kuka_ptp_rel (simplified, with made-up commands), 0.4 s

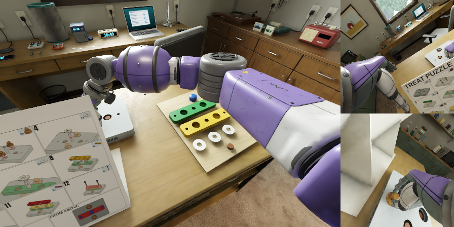R joints 111 19 -86 75 99 -55 -32, 565 62 61, 0 0 -100, 15 99 0, 16, tips 15 29 124, 24 61 125, 6 59 125, -10 43 56. L joints 143 82 -70 105 89 -95 23, 453 398 348, 0 0 -100, -100 0 0, 96, tips 15 12 123, 21 -106 124, 4 -106 125, -13 -107 122. Torso joints 359. Base. Head -27 45. Camera 178 -37 440, 62 -32 -71, -46 -89 0

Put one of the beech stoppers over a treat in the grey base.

R: PTP_REL {A1 0.50, A2 0.25, A3 0.27, A4 0.50, A5 0.10, A6 -0.49, A7 0.45}
R: GRIP(21.3)
R: SET_thumb({thumb_x -0.2, thumb_y -9.3, thumb_z 1.4})
R: SET_index({index_x 0.3, index_y 5.3, index_z 0.8})
R: SET_middle({middle_x 0.3, middle_y 5.4, middle_z 1.2})
